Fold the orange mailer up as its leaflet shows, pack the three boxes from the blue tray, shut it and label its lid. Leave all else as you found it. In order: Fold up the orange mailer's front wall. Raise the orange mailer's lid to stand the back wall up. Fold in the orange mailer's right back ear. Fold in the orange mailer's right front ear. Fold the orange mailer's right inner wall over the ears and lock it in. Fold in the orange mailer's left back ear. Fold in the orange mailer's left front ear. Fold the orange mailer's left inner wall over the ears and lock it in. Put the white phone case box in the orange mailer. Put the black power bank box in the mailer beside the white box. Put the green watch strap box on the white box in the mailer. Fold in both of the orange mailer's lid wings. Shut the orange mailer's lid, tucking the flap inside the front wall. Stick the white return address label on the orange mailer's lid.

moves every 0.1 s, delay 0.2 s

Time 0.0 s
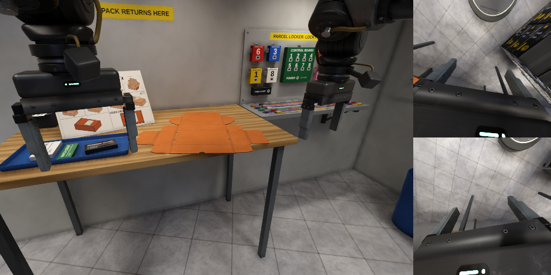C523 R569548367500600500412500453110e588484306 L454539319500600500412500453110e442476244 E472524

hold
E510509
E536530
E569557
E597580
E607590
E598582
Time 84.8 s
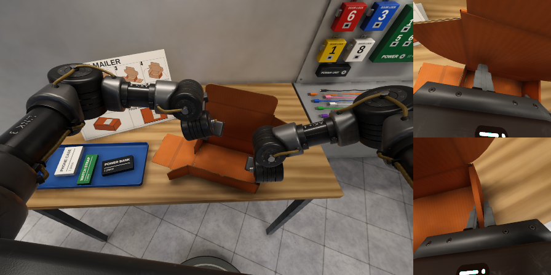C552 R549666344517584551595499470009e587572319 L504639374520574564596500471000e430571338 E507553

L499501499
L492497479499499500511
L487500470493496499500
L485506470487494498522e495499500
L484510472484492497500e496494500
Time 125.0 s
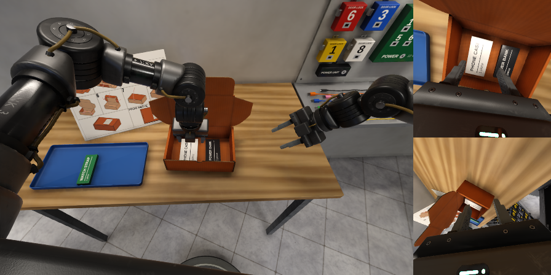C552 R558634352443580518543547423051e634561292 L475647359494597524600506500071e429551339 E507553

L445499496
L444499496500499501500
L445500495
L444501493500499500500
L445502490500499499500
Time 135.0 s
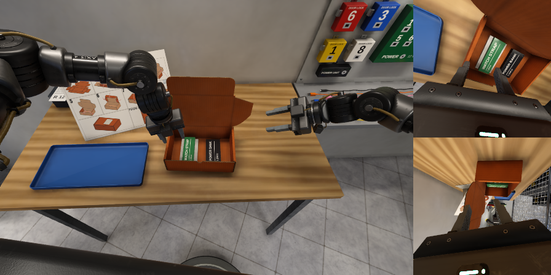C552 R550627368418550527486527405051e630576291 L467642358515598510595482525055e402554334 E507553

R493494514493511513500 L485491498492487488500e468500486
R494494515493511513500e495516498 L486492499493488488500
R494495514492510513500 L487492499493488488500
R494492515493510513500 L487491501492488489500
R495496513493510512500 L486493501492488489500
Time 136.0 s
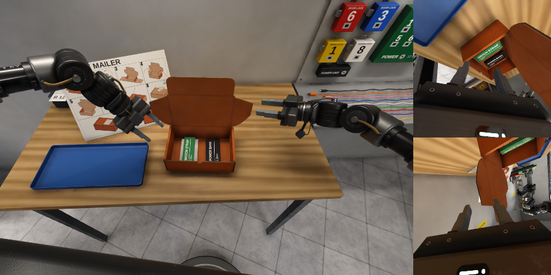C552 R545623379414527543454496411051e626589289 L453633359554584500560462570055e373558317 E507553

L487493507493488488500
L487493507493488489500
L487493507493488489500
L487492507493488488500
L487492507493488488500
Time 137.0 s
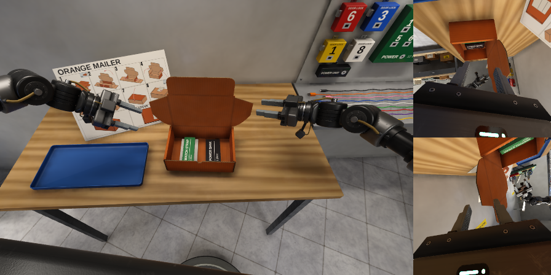C552 R545623379414527543454496411051e626589289 L439625367583554514502472596055e359566300 E507553

L496495511493488488497
L499496513493488488500
L502497514493488489500
L505498515493487489500
L507498515493487488500
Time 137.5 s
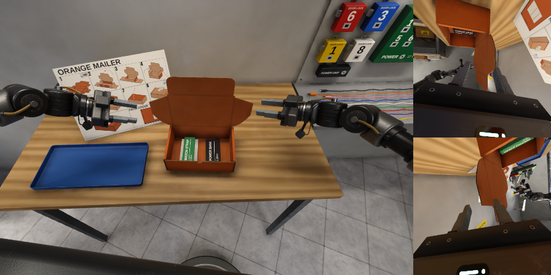C552 R545623379414528543454496411051e626589289 L438623374588539527476487596052e358572296 E507553

L507499516493487488500
L506499515493488489500
L504500510495493493497
L502500503499497497497
L500499501500499500497
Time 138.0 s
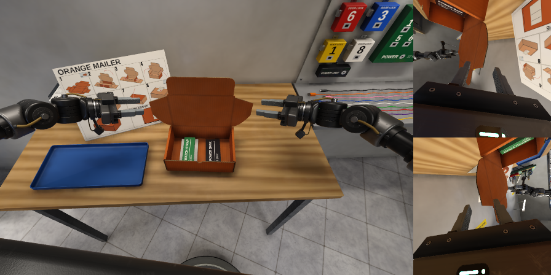C552 R545623379414527543454496411051e626589289 L441623381588527539458504591050e360580295 E507553

L499500500500500500500
hold
L500500499
hold
hold
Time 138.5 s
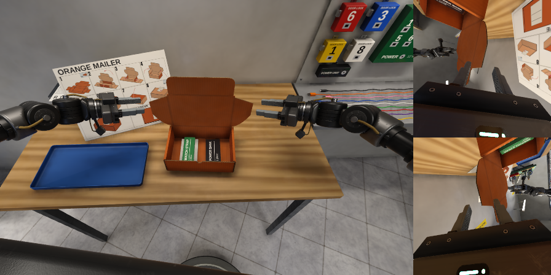C552 R545623379414527543454496411051e626589289 L441623381588527540458504591049e360580295 E507553

R489504505500500500492 L513504505500500501494
R478507510500500500485 L525507509500500501487
R474509514 L530509512
R476509513500501499472 L527509511500500501471e516507517
R483505502 L519505501
R492500490501500500478 L508500491500500500478
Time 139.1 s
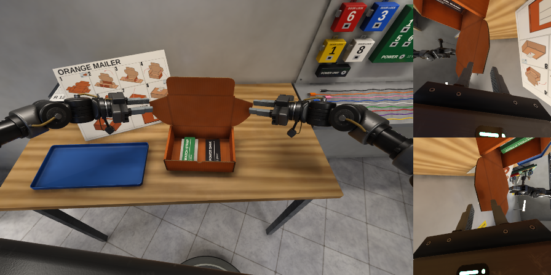C552 R536626383414528543454496411029e618592295 L451626385588528539458503591030e366584301 E507553

R497498483 L503498485
R497499484500502500500 L502499486501499500500
R498499490501509500500 L502500490501492500500
R496499494502515502500 L503500494501485500500
R496499493502518503500e505520479 L505499493501482500500
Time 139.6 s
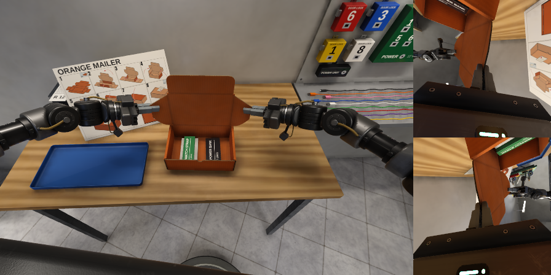C552 R532626379415528545452497412002e620595290 L455626380587527541457503590003e364585298 E507553

R495498493503519503500 L505498492501482500500
R494498494504518503500 L505499493501483499500
R494498496504518503500 L506500495501483499500
R494498497504518503500 L507501495501482499500
R493498496504518503500 L507500495501482499500e511521498
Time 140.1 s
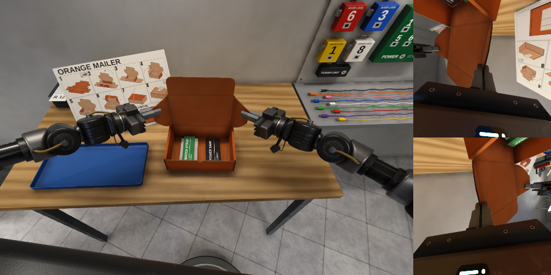C552 R530626375435524572426500433002e620607281 L457626377568526568429500571003e362591291 E507553

R493498495504518503500 L507500494501482499500
R493499495505518503500 L507499495501483499500
R493499496505518502500 L508500495501483499500
R493499497505518501500e456529491 L508501496501482499500
R492500497504518501500 L508501496501482499500
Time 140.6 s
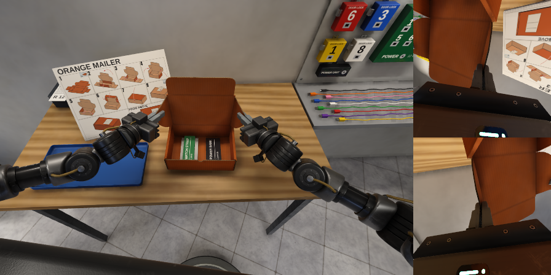C552 R527626373462517591408500462003e605623274 L460625375542524588410499543003e372606290 E507553

R492501496504518501500 L508501496501483499500
R493501496504518501500 L509501496501483499500
R492500496505518501500 L509502496500482499500
R492500497505518501500 L509502496500482498500e576536483
R493501496504516501500e444507492 L508503495500483498500e572529478
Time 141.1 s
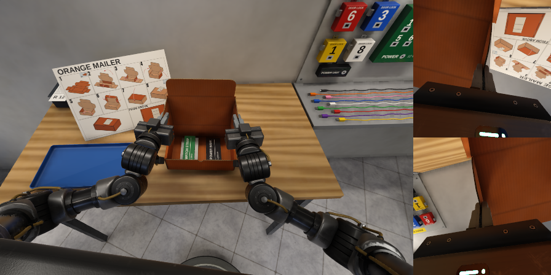C552 R523626371499511599400500499003e575635270 L464626372506521598400499507003e404630285 E507553

R495505490504510501500e464507484 L505506489500490498500e544519474
R497510484504503502500e487508480 L502510484501497498500e516513470
R498514482 L500514482501501498500e501510468
R499517483501499501500 L500516483501501498500e500509468
R499518486501498502500 L500518485500501498500e498507471
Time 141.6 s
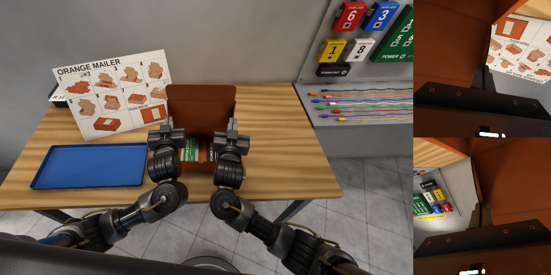C552 R521629366514504599401497514003e560639263 L465629368491518598400502491003e422641271 E507553

R499520487500497501500 L500520486500502498500e493505476
R500522489499497500500 L499522488499503499500
R500522490499496499500 L499523490499504500500
R500523492499495498500 L498523492499505501500
R500523493500496498500 L498523493499505502500
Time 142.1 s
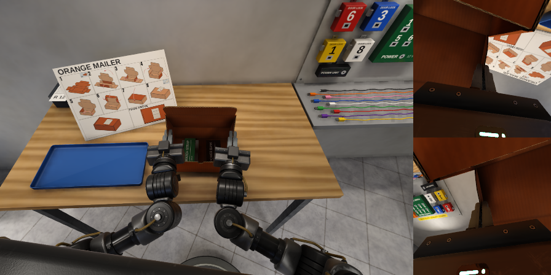C552 R521638359509500600401495509003e565641257 L465638360496513599400504495003e417642260 E507553

R500516497499498498500 L499516497
L500509500
hold
hold
R499503502 L500501502500500500500
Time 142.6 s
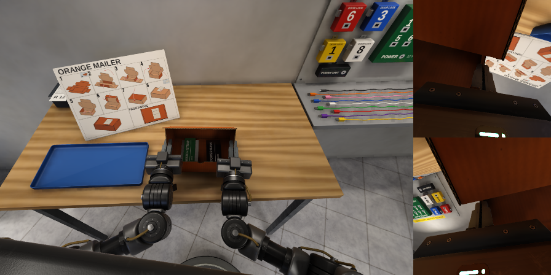C552 R522643356506498600400497505003e568642254 L464643358500512599400502500003e412642258 E507553

hold
hold
hold
L500500501
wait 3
L500501501500500500522
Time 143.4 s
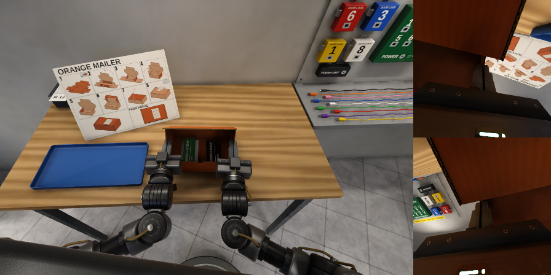C552 R522643356506498600400497506002e568642254 L464643357500512599400502500003e412642257 E507553

hold
hold
hold
L500500500
L500498487497502500500
L500496467495506501494
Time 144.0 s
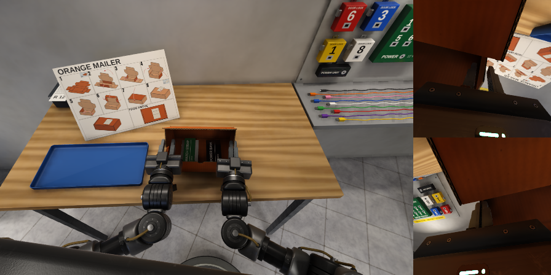C552 R522643356506498600400497506002e568642253 L464644357500512599400502500025e412642257 E507553

L494494463495511502500
L486492474495515503489
L480491489494517502500
L479490497494518501497
L484484504494518502500e430447534
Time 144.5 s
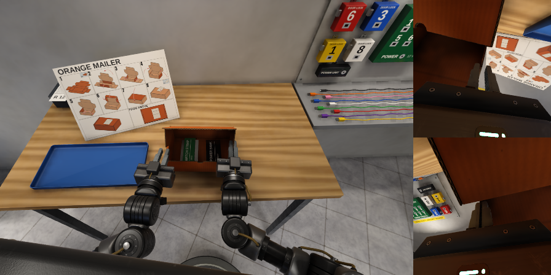C552 R522643356505499600400497505002e568642254 L460640344517521596402499517013e390634252 E507553

L492475509493517503500e440441543
L500467514493517504500e450435550
L505462517493517504497
L506460519493517504500
L505461519493516505500
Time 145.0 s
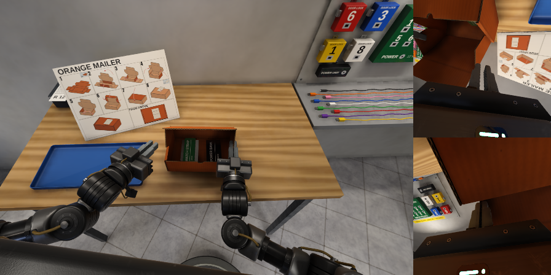C552 R522643356505499600400497505002e569642253 L456628347544533583412499547004e361603274 E507553

L509463518492516505495
L517466516492516505500
L529475511493514505500
L543487505495512505500
L552495501496511505500
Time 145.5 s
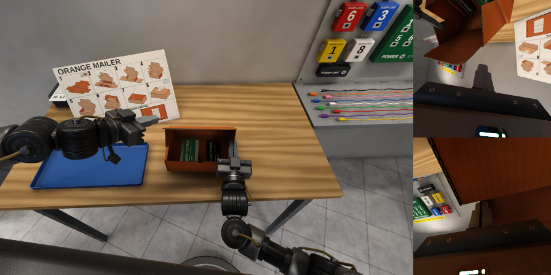C552 R522643356506499600400497506002e569642253 L463609356562546563429499570000e359577296 E507553

L554498499496510505500
L555499498497509504500e548495545
L554499499497509504500
L547502495497508503500
L537507488498506503500
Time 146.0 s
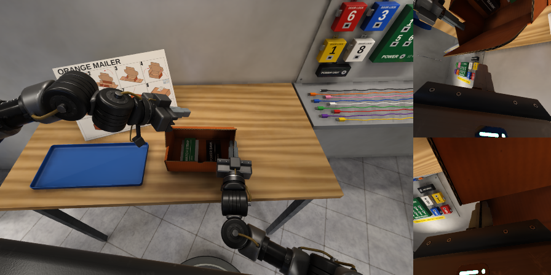C552 R522643356506499600400497505002e568642253 L490607355568555548443499582000e383576320 E507553

L522513481499504502500
L509517477
L501522478
L499526481500498500500
L499530486499495500500
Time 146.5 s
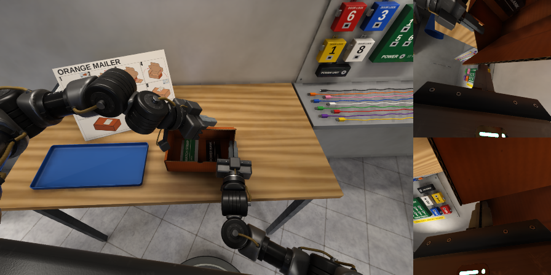C552 R522643356505498600400497505002e568642253 L504612347570559540450499587000e393581324 E507553

L499534492499491500500
L500534500500488500500
L500534508500486501500e509533485
L499528514499486501500
L498522514499489501500
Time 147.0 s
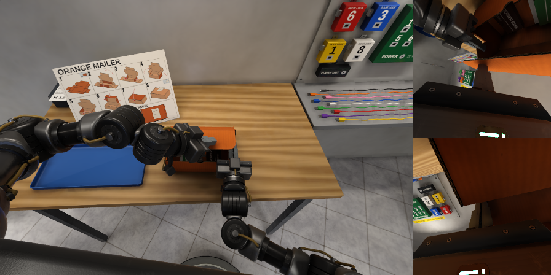C552 R522644356505499600400497505002e568642253 L504627343564558550438500579000e395598317 E507553

L498512508
L498503501500500500500
L499496496500503500500
L499494493500504500500
R500500500500500500500 L499495495500504500500
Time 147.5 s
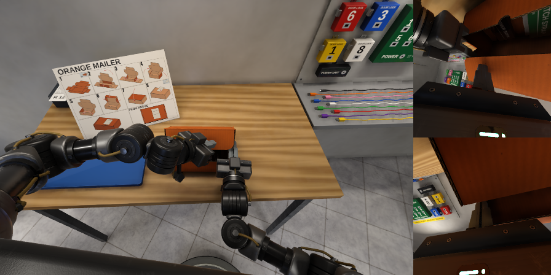C552 R522644356505500600400497505002e568642253 L504633346558559556430500572000e396602315 E507553

L499498498
hold
hold
R500500500500500500522
hold
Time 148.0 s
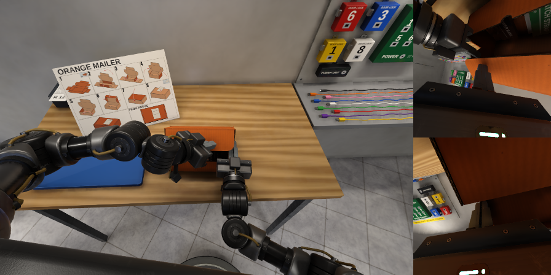C552 R522644356505500600400497505002e569642253 L504631344560559554434499575000e395600315 E507553

hold
hold
R500500497500499499500
R503497480497494499500
R506494464494489499505
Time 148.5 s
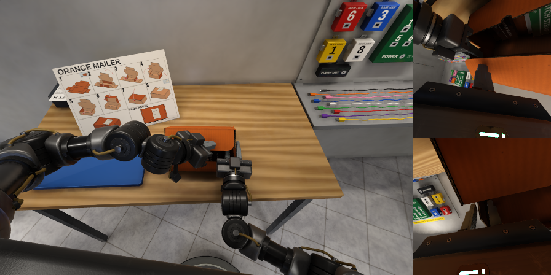C552 R522644356505500600400497505024e569642253 L504631344560559554434500575000e395600315 E507553

R512494469492486501500 L501500500
R518495484489486503510
R520497496487486505500e562479510
R520498500487486506506e564471516
R518498502487486505500
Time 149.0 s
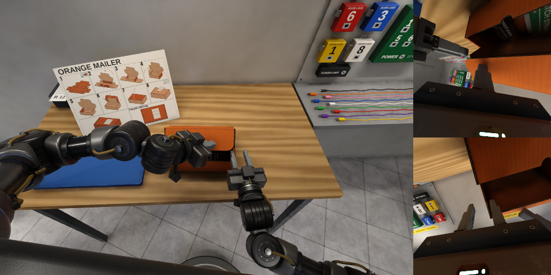C552 R527641344484514598401494484034e596637249 L504631344560559554434499575000e395600316 E507553

R516498503487486505507
R512499508487487506500
R508500513486487506509
R504502518486486505500
R501502522486486505509
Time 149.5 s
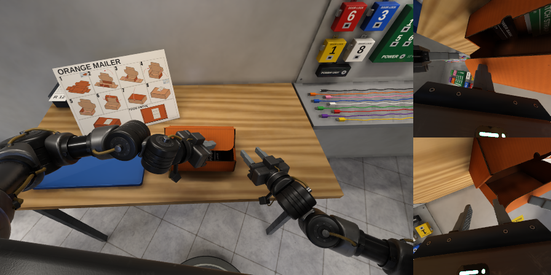C552 R535640346459533585409479464054e624616260 L504631344560559554434499575000e395600316 E507553

R499503523485486505500
R499502523485487505509
R499501523486487505500
R498501522486486506509
R498501523486486506500
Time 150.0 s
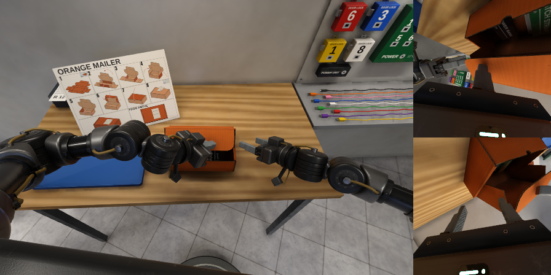C552 R535641358435547560424458451075e629599277 L504631344560559554434499575000e395600315 E507553

R499500523486487505509
R499500521487487505500
R498500521487487505509
R498501521486486505500
R496501521486487505508
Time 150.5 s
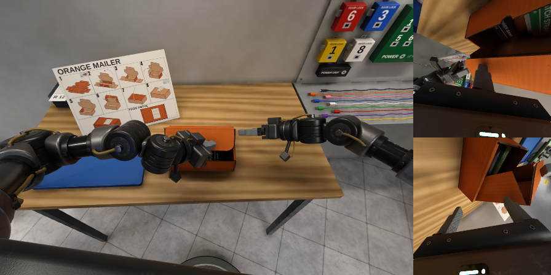C552 R535642368420551532440440447099e619591295 L504631344560559554434499575000e395600315 E507553

R488503520488489505500
R480506519490490504500e431479541
R468508515493493502500e432488530
R457511510498497500478
R460514502
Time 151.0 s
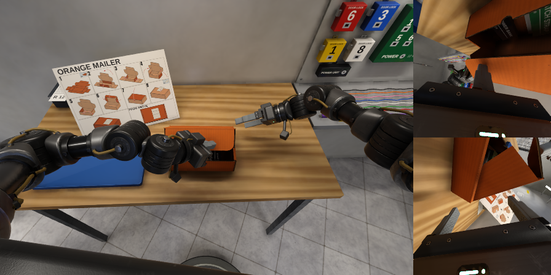C552 R528643378412547503458424451110e588581315 L504631344560559554434499575000e395600315 E507553

R476513497502499500477
R491509496505498500500 L499505503499498500500
R497506495506497500497 L499511507499495500500
R500505495507496500500 L499517508500492500500
R501505494508496500500 L499517507501491500500
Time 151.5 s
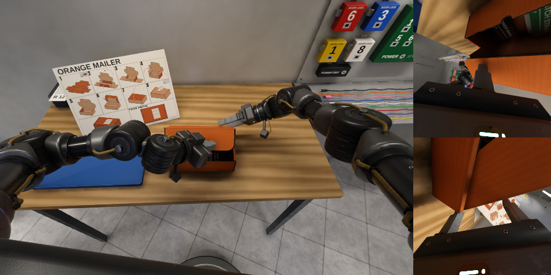C552 R514648379412547501460426446086e579584317 L503632345560559554432500574000e396602314 E507553

R502506494508495500500 L498517503500492500500
R503507494508495499497 L499517500500493500500
R502507495508495499500 L499517498500494500500
R502507496509495499500 L499517496501496500500
R503507496509495499500 L498517495501497500500
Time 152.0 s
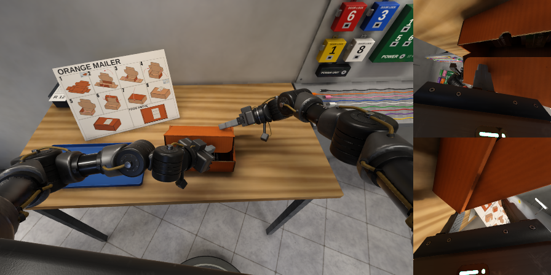C552 R514649378412547501464434434083e582585316 L503641346552559562423501564000e398613306 E507553

R503506496508496499500 L498516494
R503506497506497500500 L499511496
R501504498503498500497 L499505499
hold
hold
